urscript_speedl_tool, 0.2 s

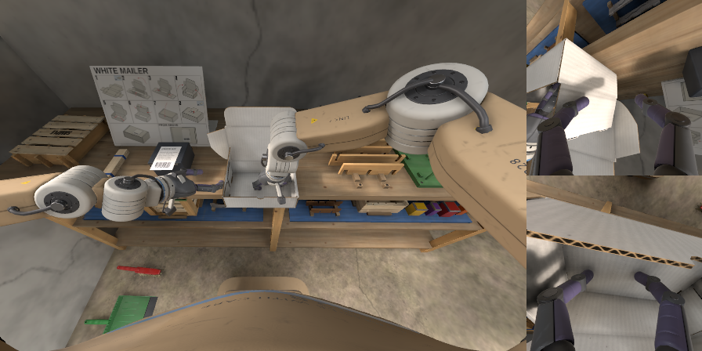R 26 513 350, -7 94 32, -98 -1 -19, 61, tips 0 -39 146, 0 38 147. L -170 438 333, 40 61 68, -87 1 50, 68, tips 0 39 146, 0 -46 146. Base. Head 0 52. Camera 532, 0 79 61, 100 0 0

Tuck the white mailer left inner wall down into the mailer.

speedl(in_tool([0.000, 0.000, 0.000, 0.00, 0.00, 0.00]), a=5) # right
rq_move(117) # right
set_thumb([0.000, 0.000, 0.000]) # right
set_index([0.000, 0.000, 0.000]) # right
speedl(in_tool([-0.065, -0.021, 0.007, -0.19, 0.33, -0.22]), a=5) # left
rq_move(125) # left
set_thumb([0.000, 0.000, 0.000]) # left
set_index([0.000, 0.018, 0.006]) # left
set_base([0.000, 0.000, 0.00])
set_head([0.00, 0.00])
